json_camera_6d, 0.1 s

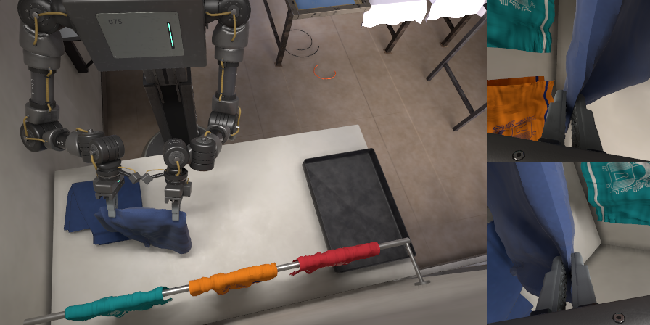R -406 153 987, -8 92 39, 2 39 -92, 8. L -211 165 996, -8 92 39, -2 -39 92, 8. Base. Camera 2089, 7 -40 -91
{"right": {"position": [-0.406, 0.153, 0.987], "rotation": [0.997, 0.065, 0.050, 0.021, 0.394, -0.919], "gripper": 0.008}, "left": {"position": [-0.211, 0.165, 0.996], "rotation": [-0.997, -0.065, -0.045, -0.016, -0.394, 0.919], "gripper": 0.008}, "base": [0.000, 0.000, 0.000]}

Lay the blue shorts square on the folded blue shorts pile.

{"right": {"position": [-0.409, 0.154, 0.987], "rotation": [0.996, 0.067, 0.057, 0.026, 0.389, -0.921], "gripper": 0.005}, "left": {"position": [-0.216, 0.165, 0.995], "rotation": [-0.997, -0.060, -0.055, -0.027, -0.390, 0.920], "gripper": 0.005}, "base": [0.000, 0.000, 0.000]}
